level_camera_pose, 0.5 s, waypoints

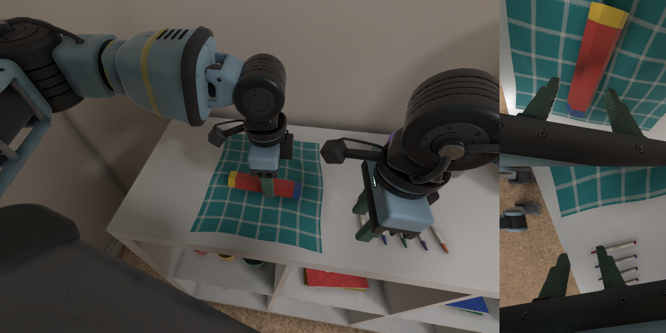R 185 336 160, 1 100 0, 19 0 98, 37. L 45 375 277, 14 99 -2, 18 0 98, 62. Base. Camera 1200, 0 77 64, 100 0 0
R546584290501600500519500598037 L511594319514599498518500598062 B500500500

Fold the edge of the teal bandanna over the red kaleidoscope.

R526594290501600500519499598037 L484595300500600499519501598062
